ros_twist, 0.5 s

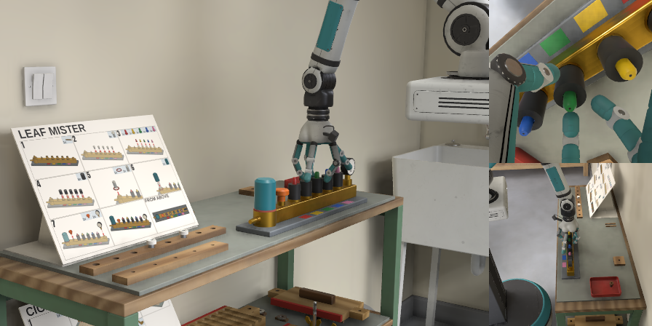R 467 -124 109, 0 0 -100, 98 -18 0, 44, tips 0 -30 147, 111 -36 131, 18 24 147, -17 24 146, -112 -36 129. Camera -163 1670 441, 42 -89 -16, -90 -43 1

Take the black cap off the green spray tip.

twist: {linear: {x: -0.001, y: -0.001, z: -0.024}, angular: {x: 0.00, y: 0.00, z: 0.00}}
gripper: {position: 0.043}
thumb: {thumb_x: 0.000, thumb_y: 0.003, thumb_z: 0.001}
index: {index_x: 0.000, index_y: 0.000, index_z: 0.000}
middle: {middle_x: -0.001, middle_y: -0.002, middle_z: 0.000}
ring: {ring_x: 0.000, ring_y: 0.000, ring_z: 0.000}
little: {little_x: 0.000, little_y: 0.000, little_z: 0.000}
